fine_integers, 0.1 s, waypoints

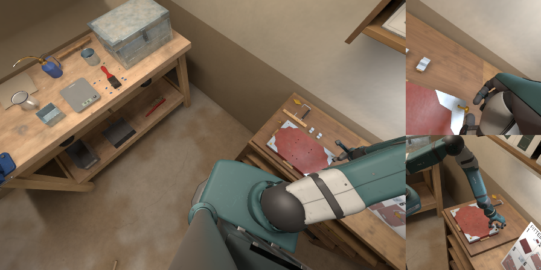R 450 -359 80, -11 9 -99, 72 -68 -14, 11, tips 17 29 106, 17 66 107, 7 43 74. Camera -9 196 907, 33 15 -93, 41 -91 0
44969,-35875,8002,-27659,-12033,1011,1089,1728,2871,10620,1743,6599,10710,656,4321,7378

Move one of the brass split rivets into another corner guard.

45350,-36074,7381,-28524,-12675,500,985,1727,2915,10607,1711,6599,10750,649,4320,7237
